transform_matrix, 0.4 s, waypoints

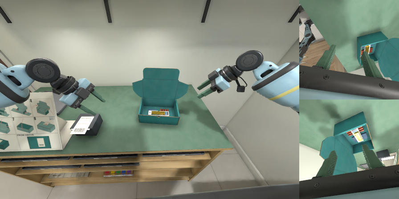R 542 -298 1117, 28 48 -83, -91 40 -8, 60. L 481 204 1105, 13 -42 -90, 84 -44 32, 60. Base. Head -4 40. Camera 141 -7 1418, 76 -6 -64, -7 -100 0
right matrix: -0.296 -0.913 0.280 0.542 -0.781 0.400 0.480 -0.298 -0.550 -0.076 -0.831 1.117; gripper: 0.060
left matrix: 0.529 0.839 0.125 0.481 0.794 -0.438 -0.421 0.204 -0.298 0.322 -0.898 1.105; gripper: 0.060
base: 0.000 0.000 0.000
head: -0.072 0.699

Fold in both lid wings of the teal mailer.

right matrix: -0.456 -0.809 0.369 0.625 -0.625 0.587 0.515 -0.309 -0.634 0.004 -0.774 1.092
left matrix: 0.108 0.984 0.142 0.593 0.843 -0.015 -0.538 0.139 -0.527 0.178 -0.831 1.098
head: -0.074 0.699
